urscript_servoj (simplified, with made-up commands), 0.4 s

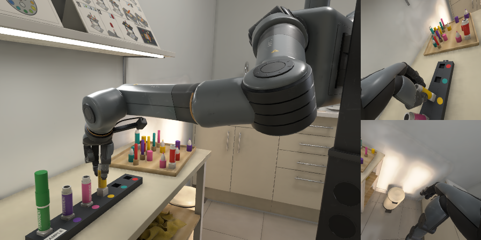R joints 48 147 -79 130 -48 22 159, 380 -424 282, 0 -1 -100, 100 -1 0, 96, tips 17 -13 122, 29 106 123, 6 107 125, -18 107 121. L joints -41 54 25 119 76 -49 -24, 369 495 88, 4 -2 -100, -96 28 -4, 11, tips 17 -31 123, 25 -59 124, 6 -59 124, -14 -43 56. Torso joints 685. Base. Camera -230 813 358, 69 -70 -18, -71 -71 4
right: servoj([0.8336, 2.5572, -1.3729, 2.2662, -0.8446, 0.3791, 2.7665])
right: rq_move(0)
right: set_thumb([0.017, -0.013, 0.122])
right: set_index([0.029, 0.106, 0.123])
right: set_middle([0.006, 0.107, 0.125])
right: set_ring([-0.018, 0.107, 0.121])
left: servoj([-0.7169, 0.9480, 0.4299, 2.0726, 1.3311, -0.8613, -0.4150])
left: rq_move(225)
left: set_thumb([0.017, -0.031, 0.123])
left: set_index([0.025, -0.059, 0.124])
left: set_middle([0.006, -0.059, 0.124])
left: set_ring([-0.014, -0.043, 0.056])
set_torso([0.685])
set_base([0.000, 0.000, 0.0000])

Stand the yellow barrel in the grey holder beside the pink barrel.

right: servoj([0.8325, 2.5564, -1.3717, 2.2658, -0.8450, 0.3790, 2.7676])
left: servoj([-0.7093, 0.9551, 0.4191, 2.0642, 1.3277, -0.8664, -0.4079])
left: rq_move(255)
left: set_thumb([0.021, -0.057, 0.113])
left: set_index([0.024, -0.045, 0.119])
left: set_middle([0.006, -0.046, 0.118])
set_base([0.000, 0.000, -0.0003])
